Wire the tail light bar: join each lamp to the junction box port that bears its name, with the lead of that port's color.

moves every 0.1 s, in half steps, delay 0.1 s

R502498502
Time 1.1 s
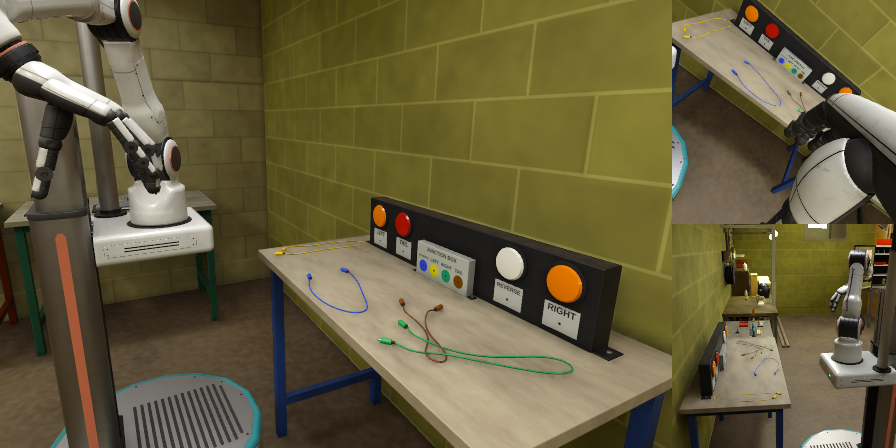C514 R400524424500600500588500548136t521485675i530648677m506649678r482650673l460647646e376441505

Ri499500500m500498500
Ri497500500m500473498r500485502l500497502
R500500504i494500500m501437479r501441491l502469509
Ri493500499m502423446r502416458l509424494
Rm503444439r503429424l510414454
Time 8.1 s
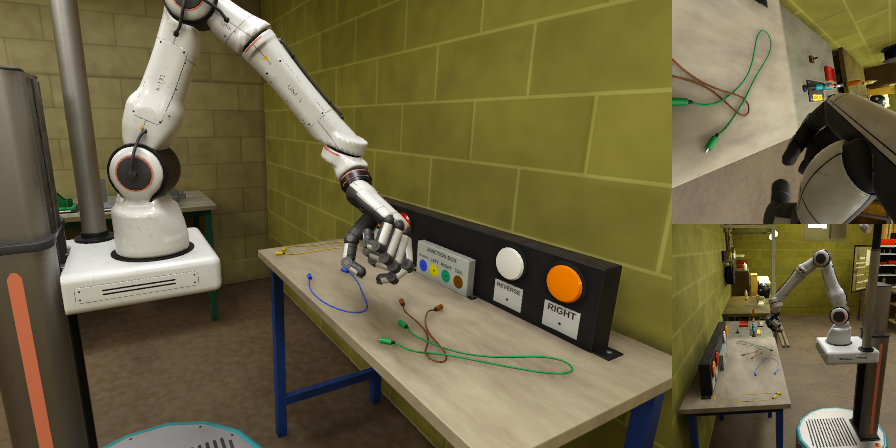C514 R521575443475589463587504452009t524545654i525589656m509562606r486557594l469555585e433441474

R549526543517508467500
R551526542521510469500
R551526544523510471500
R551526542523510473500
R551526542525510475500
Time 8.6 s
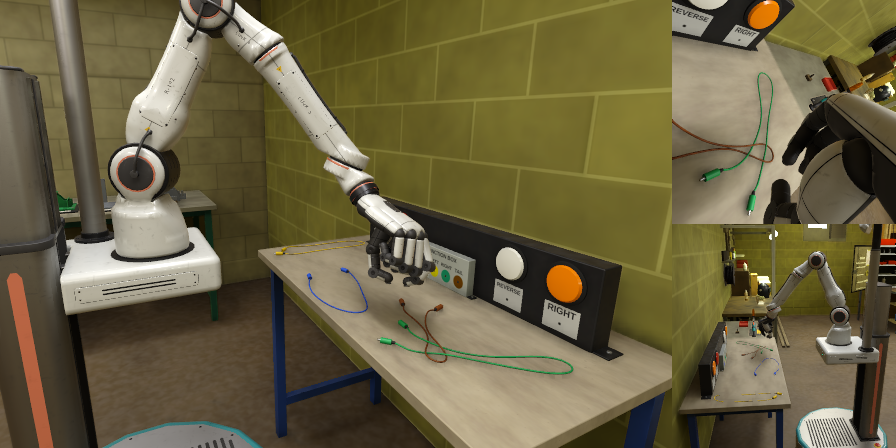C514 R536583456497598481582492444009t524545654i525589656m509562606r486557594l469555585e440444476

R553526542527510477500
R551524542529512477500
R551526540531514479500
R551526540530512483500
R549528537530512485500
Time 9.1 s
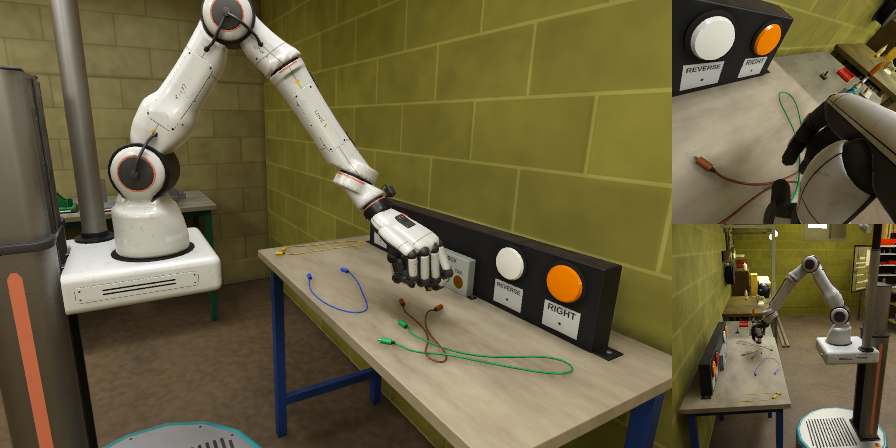C514 R552591470514599507574494433009t524545654i525589656m509562606r486557594l469555585e450450477

R543528533528512487500
R529526521520510491500
R516520512512506496500
R508510504
hold
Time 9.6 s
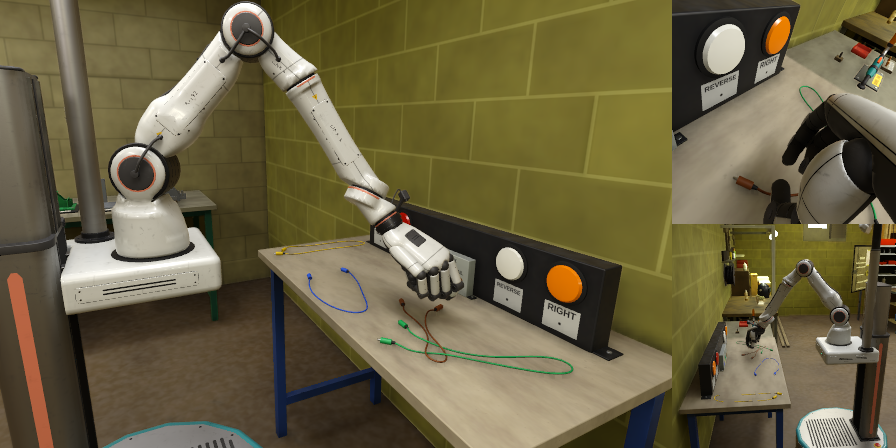C514 R559597477521596521569501428009t524545654i525589656m509562606r486557594l469555585e457455478

hold
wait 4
R498496498
hold
hold
hold
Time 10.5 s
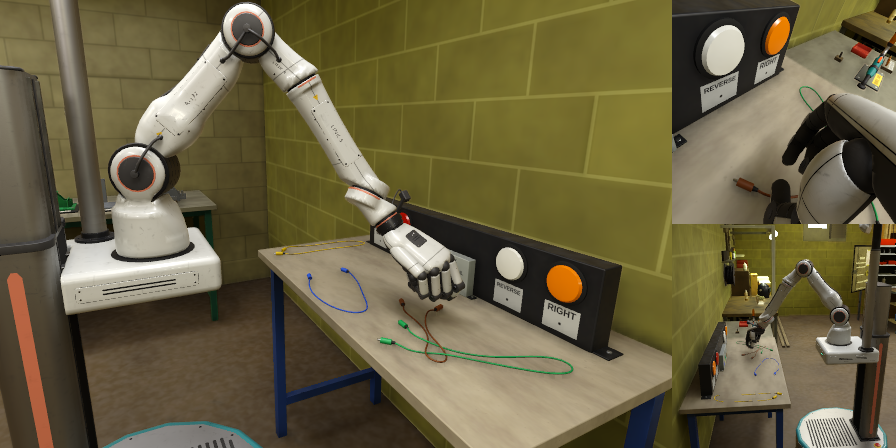C514 R560597476521595521569500428009t524545654i525589656m509562606r486557594l469555585e457455478

R504510510500500498500
R513522522
R517536532500502498500
R517546533
R513540522
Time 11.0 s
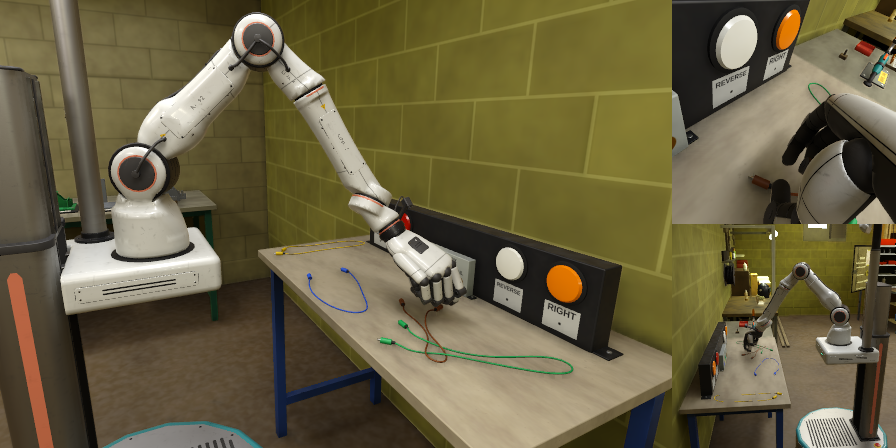C514 R563604482522595521569500427009t524545654i525589656m509562606r486557594l469555585e463461481

R506528512
R500516504
R500512502500500500500
R500510502
R498508502
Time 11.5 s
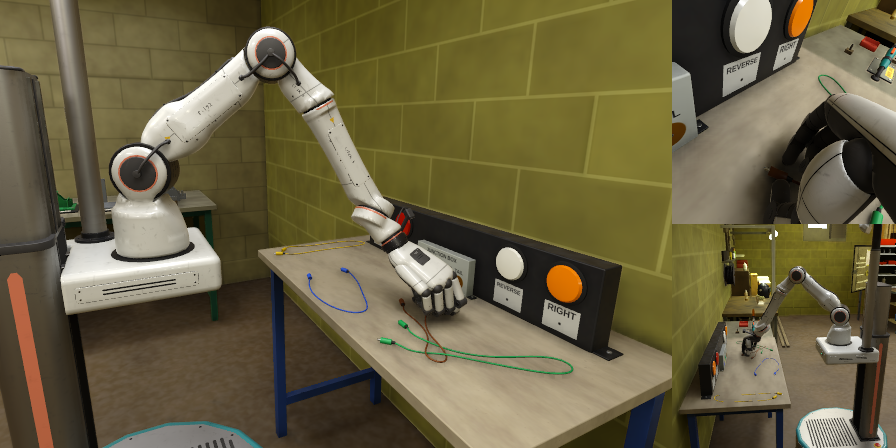C514 R564610484522595521569500427009t524545654i525589656m509562606r486557594l469555585e467465483

R498504500
hold
Rt500499501
Ri499500501
hold
R498502500
R498500500t500502501i500498501
Rt500504500i500495500
Ri501495500
Rt500504500i501495500
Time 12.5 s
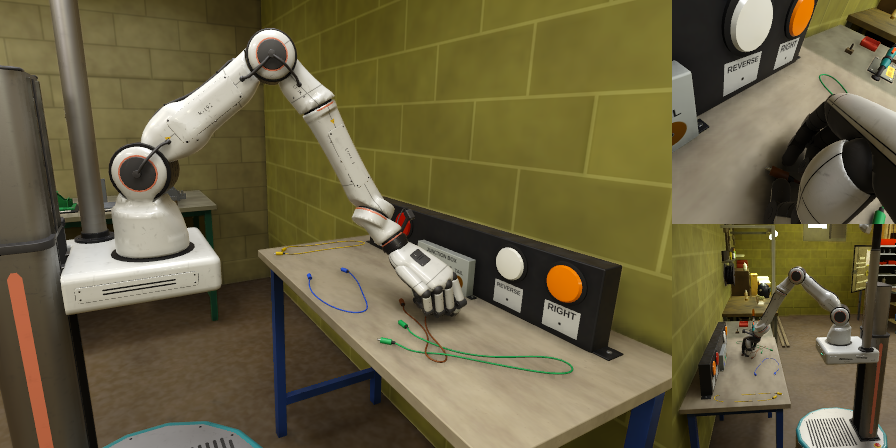C514 R565610484522595521568500427005t524547654i525586657m509561605r486557594l469555585e467466483

Ri501495500
Ri500495500
Rt500503500i500495500
Rt500503500i500495500
Rt500502499i500497498m500500499r500500499l501500499
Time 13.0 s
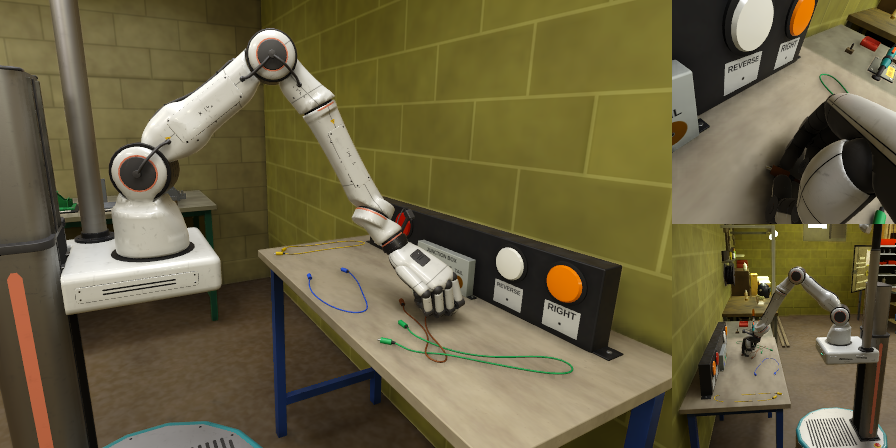C514 R565610484522595521569500427000t525551654i526580657m509561605r486557594l469555585e467465483

Rt501508496i502491495m500500496r500500496l501501496
Rt502515492i503486491m500499495
Rt502516492i503485491m500500495r500500496l501501496
Rt502515494i503486493m500500495r500500496l501501496
Rt501510496i502490496m500500495r500500496
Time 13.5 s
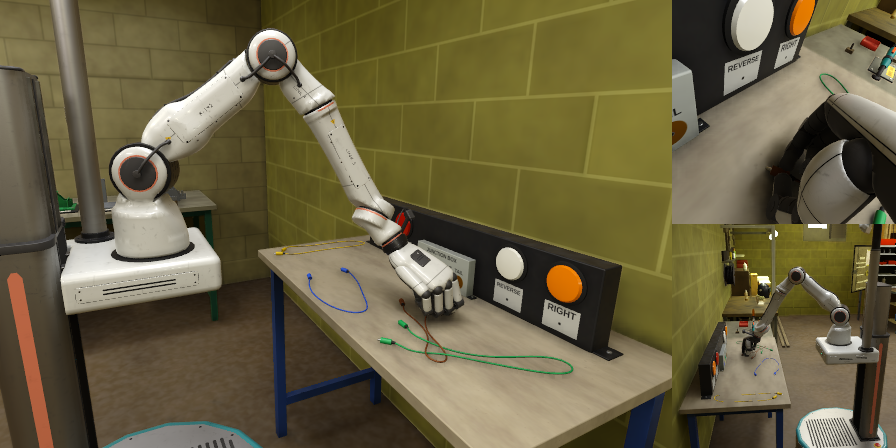C514 R565611484522595521569500427000t525552653i526578655m509561600r486557590l470557581e467466483

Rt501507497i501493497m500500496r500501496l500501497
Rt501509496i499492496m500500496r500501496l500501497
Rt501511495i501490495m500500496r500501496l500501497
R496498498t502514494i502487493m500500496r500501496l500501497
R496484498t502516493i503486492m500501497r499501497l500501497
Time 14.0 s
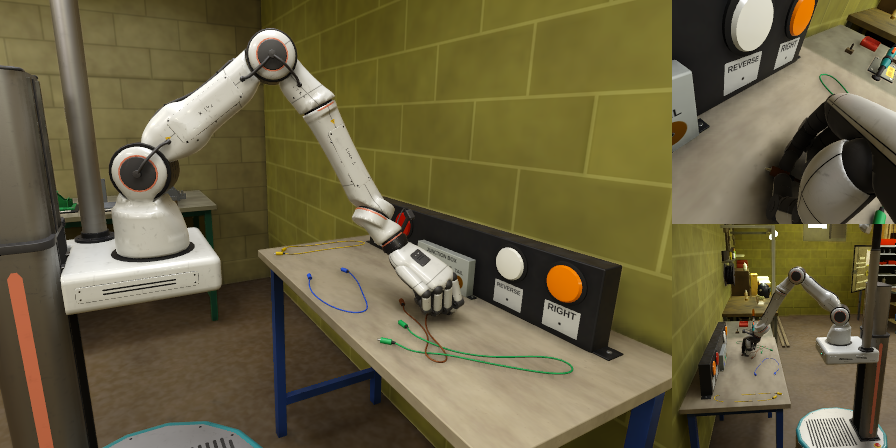C514 R565610484522595521569500427000t525552654i527577656m509561593r486558583l470558575e467465483

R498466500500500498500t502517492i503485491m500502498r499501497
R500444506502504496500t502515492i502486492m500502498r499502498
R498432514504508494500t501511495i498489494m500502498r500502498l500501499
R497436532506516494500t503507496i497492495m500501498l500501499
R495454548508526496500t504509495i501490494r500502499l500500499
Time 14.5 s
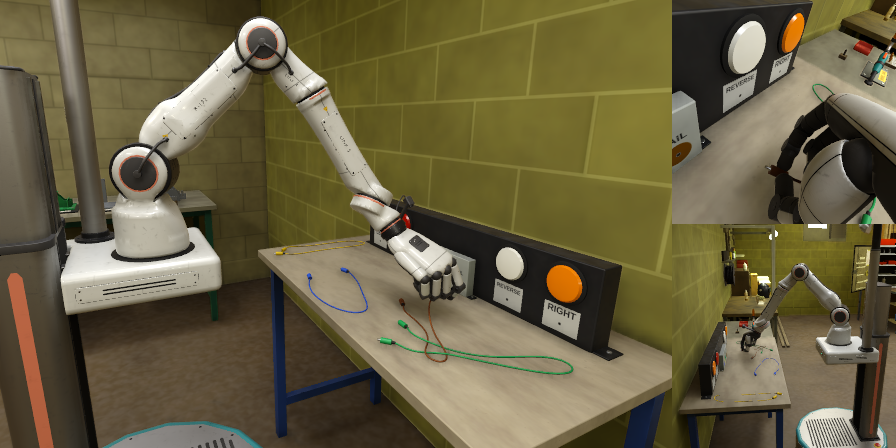C514 R565600486526594521566499425000t523553654i528578657m509564589r486560580l469560573e461459483

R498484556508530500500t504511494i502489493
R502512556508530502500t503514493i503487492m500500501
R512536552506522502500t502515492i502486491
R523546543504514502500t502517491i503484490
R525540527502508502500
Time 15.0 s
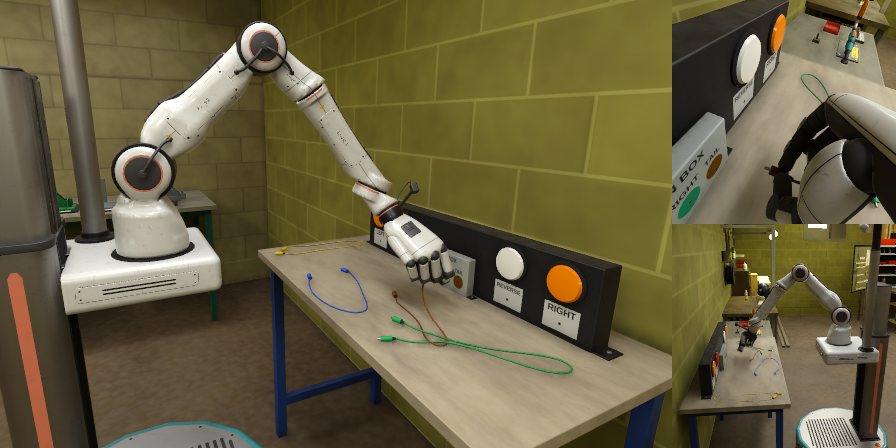C514 R567599501532593520545504411000t525552654i526578656m509564589r486562579l468560572e463465494

R518526515
R508510504502500500500
Rt502515493i500485491
Rt502510495i499489494m500500499
Rt502506497i499493496r499500499
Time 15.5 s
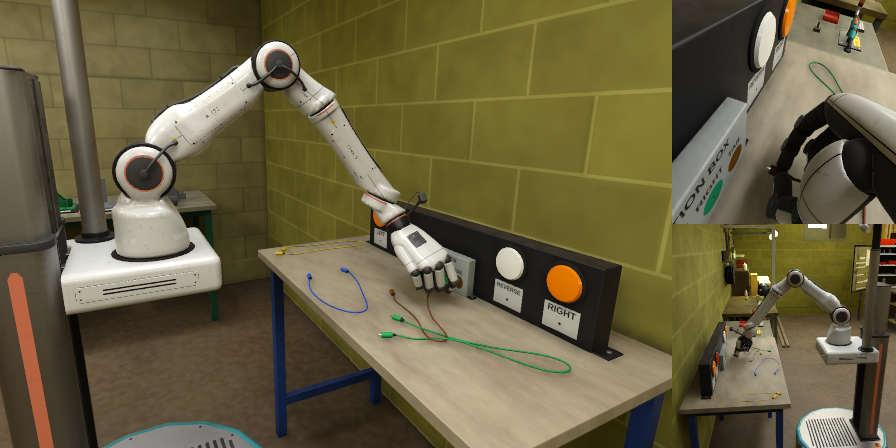C514 R570604504532593520542505410000t525553654i529578657m509564589r486562579l468560572e466468496

Ri500493496
hold
Rr500500501
hold
hold
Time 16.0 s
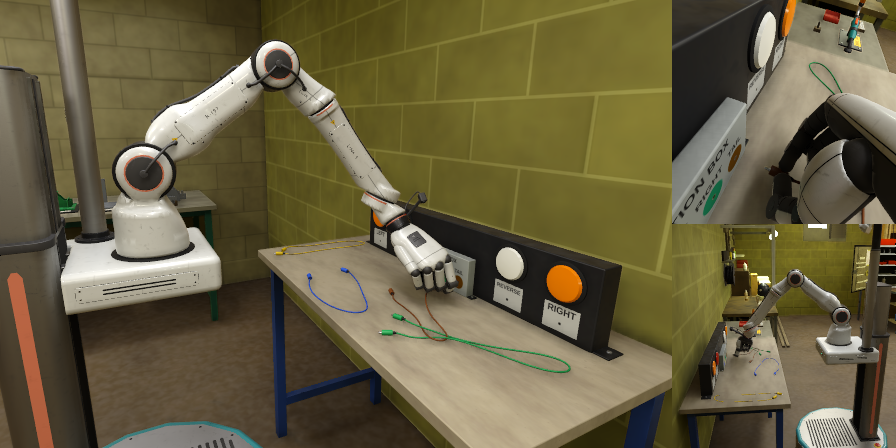C514 R570604504532593520543505410000t525552654i526578657m509564588r485561579l468560571e466468496

hold
hold
hold
R514496510500498500500
R531496517500496500500
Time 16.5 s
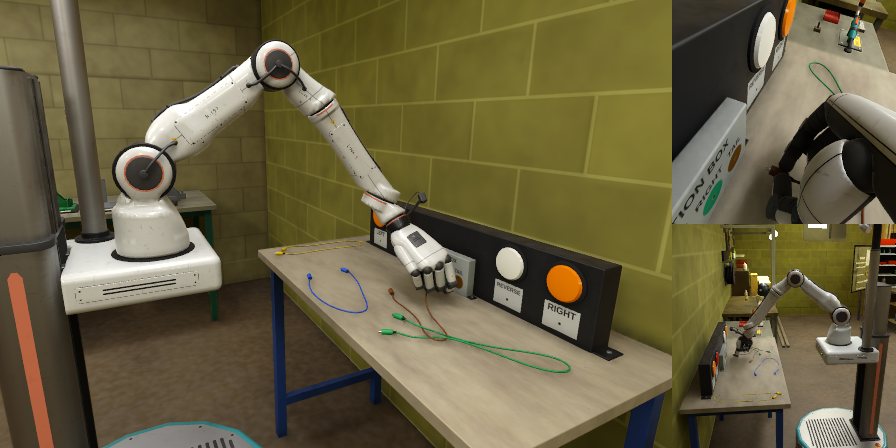C514 R571604504532593521543505410000t525552654i526578657m509564588r485561579l468560572e466469496

R533498519500494500500
R526498515500496500500m500500501
R516496510500498500500
R510496506
R508496504
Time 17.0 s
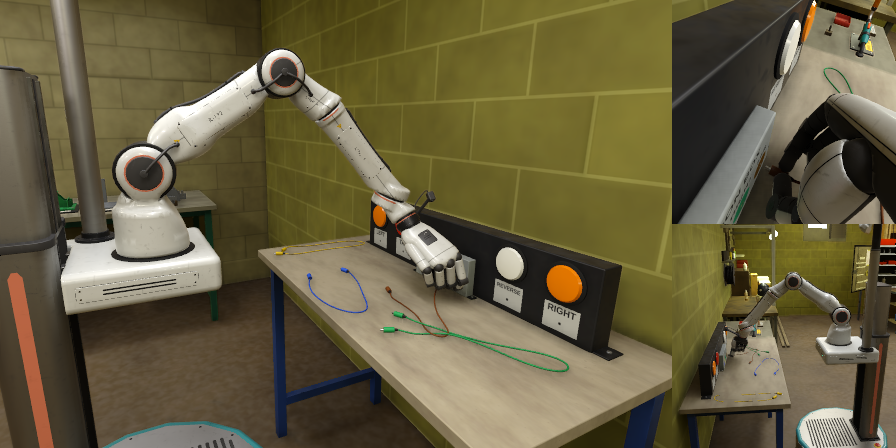C514 R578604508531593521546505411000t525552654i526578657m509564589r485561579l468560572e469472497

R508496504
R506496504
R506492504500500498500
R506492506t502509496i502492496l501500501
R506494508t502511494i502490494
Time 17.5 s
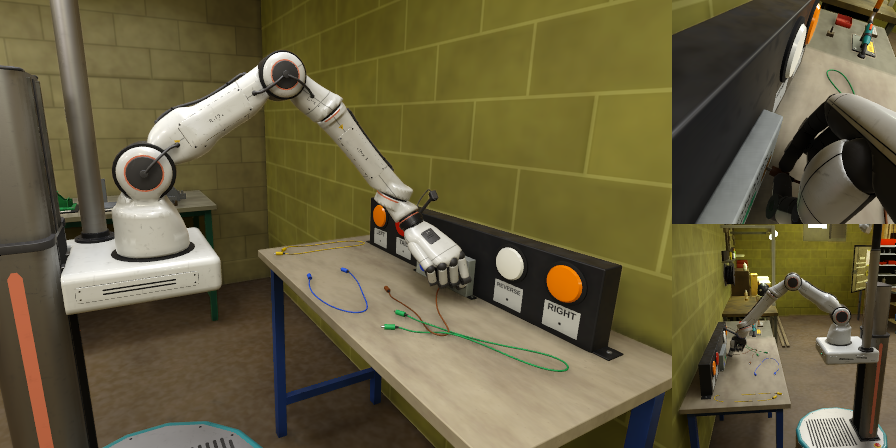C514 R580603509531593521546505411000t525552654i526578657m509564589r485561579l468560572e469473497

R508494510t502513494i502488493
R508494510t502514493i502486492
R508494510t503516492i503484491
R508492512t503517491i503484490
hold
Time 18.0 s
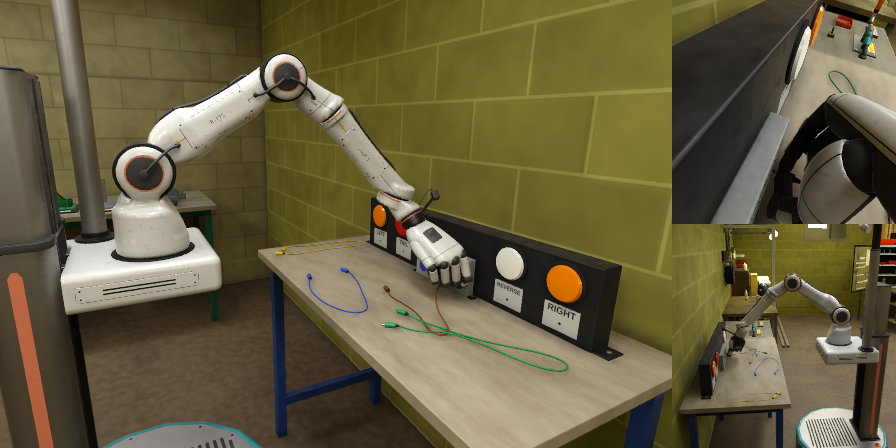C514 R581603510531593521545505411000t524553654i526578657m509564589r485561580l468560572e470475498

Ri501482489r500500499
Rt503516491i495485490
hold
R502498504i503483489
hold
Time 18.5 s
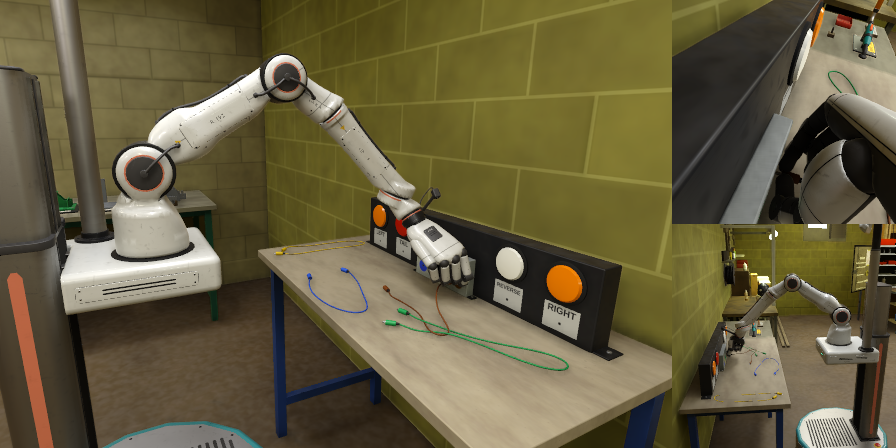C514 R582603511531593521545505411000t522553654i526578657m509564589r486561579l468560572e470475498

hold
Rt504516492
hold
hold
R498496498
